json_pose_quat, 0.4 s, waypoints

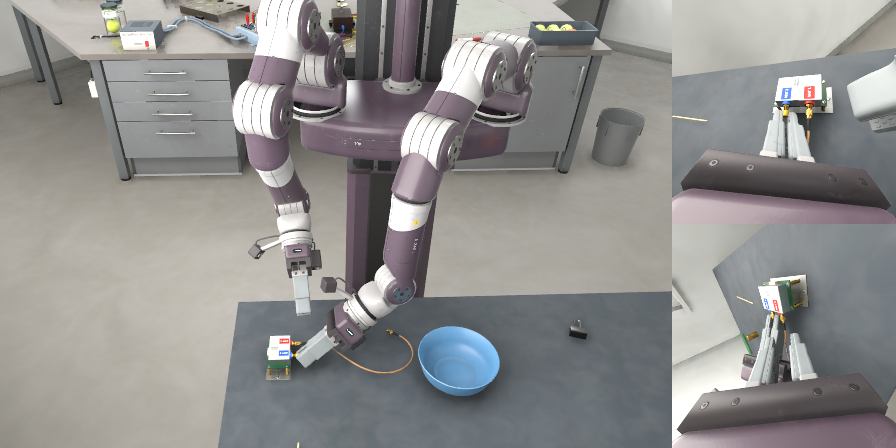R 369 -194 75, 78 16 -60, -60 -5 -80, 20. L 452 -184 30, 32 -74 -59, -92 -9 -39, 7. Base. Camera 1167 -94 873, -81 -4 -59, -5 100 1
{"right": {"position": [0.369, -0.194, 0.075], "rotation": [0.356, -0.674, 0.589, -0.268], "gripper": 0.020}, "left": {"position": [0.452, -0.184, 0.030], "rotation": [0.146, 0.599, -0.660, 0.429], "gripper": 0.007}, "base": [0.000, 0.000, 0.000]}

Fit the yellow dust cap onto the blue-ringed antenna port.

{"right": {"position": [0.369, -0.194, 0.074]}, "left": {"position": [0.454, -0.186, 0.028], "rotation": [0.168, 0.586, -0.655, 0.447], "gripper": 0.006}}
